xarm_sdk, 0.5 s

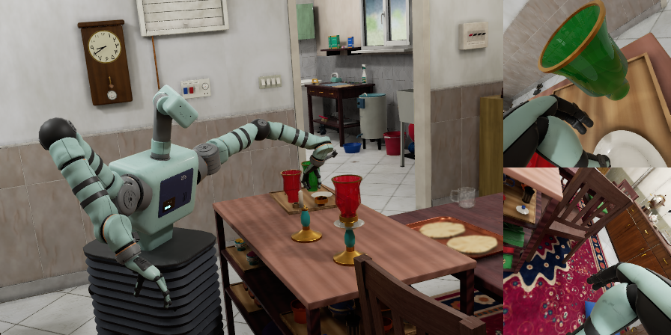R 353 -435 84, -9 1 -100, 100 1 -9, 81, tips 13 -10 103, 18 89 104, 3 90 105. L 338 711 52, 16 -4 -99, 97 -20 16, 40, tips 12 -13 105, 18 -66 105, 3 -66 105. Base. Camera 1194 -1358 683, -48 85 -23, 88 47 -9
right.set_servo_cartesian([352.8, -435.4, 83.9, -174.6, -0.8, 90.3])
right.set_gripper_position(850)
right.move_thumb(12.7, -10.4, 103.3)
right.move_index(17.8, 89.0, 104.3)
right.move_middle(3.4, 89.6, 105.3)
left.set_servo_cartesian([338.4, 710.7, 51.9, 170.8, 0.1, 78.2])
left.set_gripper_position(425)
left.move_thumb(12.3, -13.2, 104.7)
left.move_index(17.8, -65.9, 105.5)
left.move_middle(2.9, -66.3, 105.1)
base.move(0.0, 0.0, 0.0)

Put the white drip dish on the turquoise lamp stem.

right.set_servo_cartesian([352.8, -435.3, 84.0, -174.7, -0.8, 90.3])
left.set_servo_cartesian([337.5, 710.6, 25.7, 170.8, 0.2, 78.2])
left.set_gripper_position(238)
left.move_thumb(12.4, -21.2, 104.7)
left.move_index(17.8, -56.6, 105.5)
left.move_middle(3.7, -56.8, 105.2)
base.move(-0.1, -0.1, 0.0)
